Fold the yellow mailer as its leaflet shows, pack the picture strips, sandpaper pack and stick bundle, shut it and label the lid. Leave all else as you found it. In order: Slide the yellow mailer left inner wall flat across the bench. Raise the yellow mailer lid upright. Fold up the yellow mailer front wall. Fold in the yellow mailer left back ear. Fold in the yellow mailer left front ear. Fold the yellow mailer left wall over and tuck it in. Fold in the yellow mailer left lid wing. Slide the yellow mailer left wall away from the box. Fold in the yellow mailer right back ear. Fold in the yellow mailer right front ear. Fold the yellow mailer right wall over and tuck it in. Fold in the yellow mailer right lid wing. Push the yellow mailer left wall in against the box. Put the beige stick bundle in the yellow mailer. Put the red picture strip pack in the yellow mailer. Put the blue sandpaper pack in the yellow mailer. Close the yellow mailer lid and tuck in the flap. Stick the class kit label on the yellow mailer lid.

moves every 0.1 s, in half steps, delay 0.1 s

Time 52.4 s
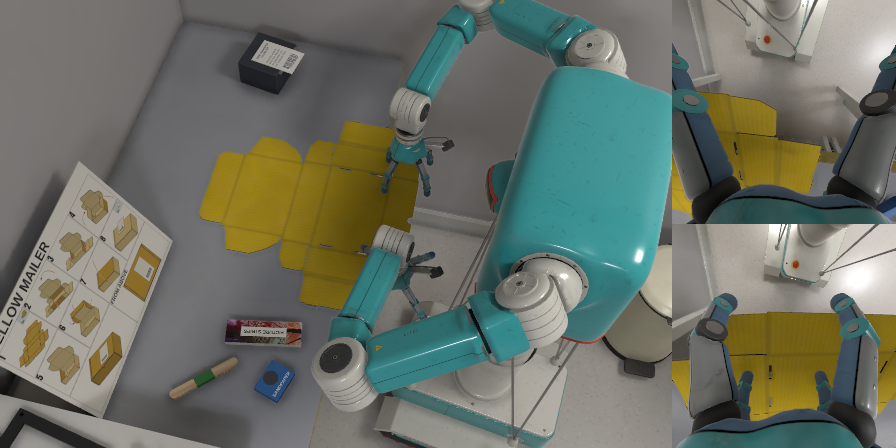C559 R559859501507599487420498439117t500435624i565500624m500565624r435500624e595785564 L548860430510599511558503419126t500604600i604500600m500396600r397500602e520793355

R479500477504502501500t500507499i490500499m500490499r511500499 L419498491497520505500
R478500478t500505500i489500500m500489500r511500500 L403498492499526504500
R477500476502502502500t500505500i488500500m500488500r513500500 L397498491499528504500
R479500475503502504500t500505500i488500500m500488500r513500500 L396500489497528507500
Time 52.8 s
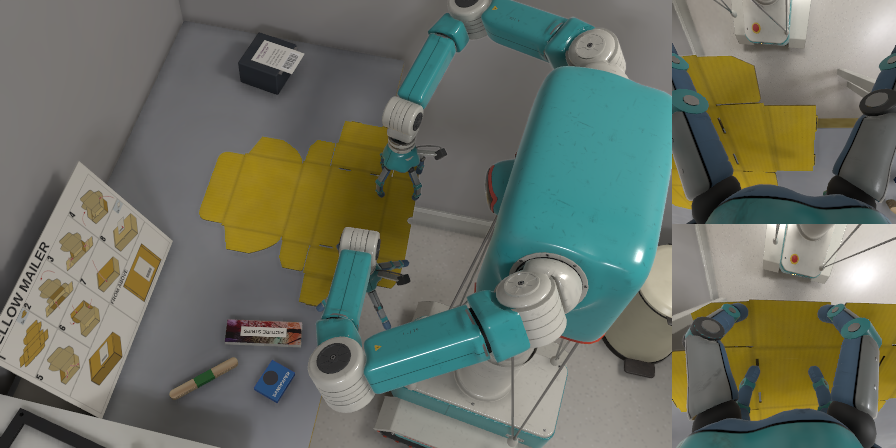C559 R553860495506599489420499440092t500445623i550500623m500550623r450500623e589786558 L527860427509599507542503409126t500604600i604500600m500396600r397500601e518786353

R479500477t500507500i489500500m500489500r506500500 L394498489497530507500
R479500477504502501500t500508500i495500500m500495500r505500500 L394498489497530507500
R477498476504502501500t500509500i496500500m500496500r503500500 L395498491499530506500
R477498476t500509500r503500500 L395500491499530504500
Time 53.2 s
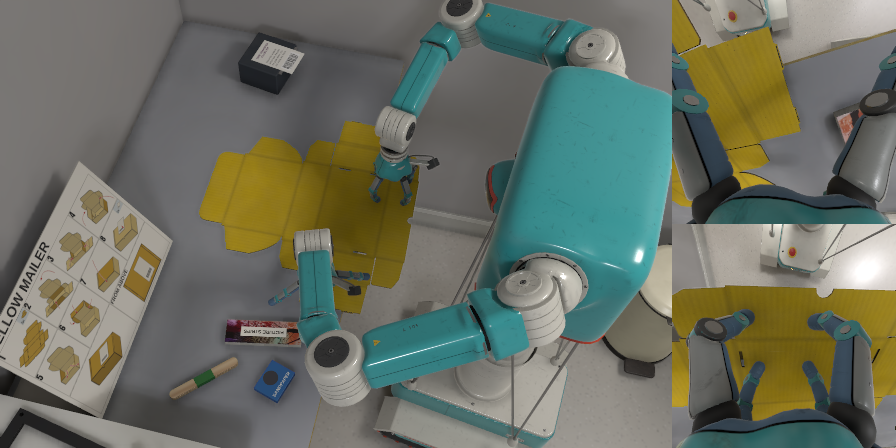C559 R548860490505600492419499441074t500454623i541500623m500541623r458500623e584788552 L503861425505600504521503402126t500605600i604500600m500396600r397500601e517783355

R479500475502500502500t500505499i488500498m500488498r512500498 L395500491497530507500e492492532
R479500477505502503500t500502500i499500500m500499500r501500500 L397498491497528507500e493496538
R479500477t500502500 L398498489497528507500e494498542
R479500475502500502500 L409500491499524506500
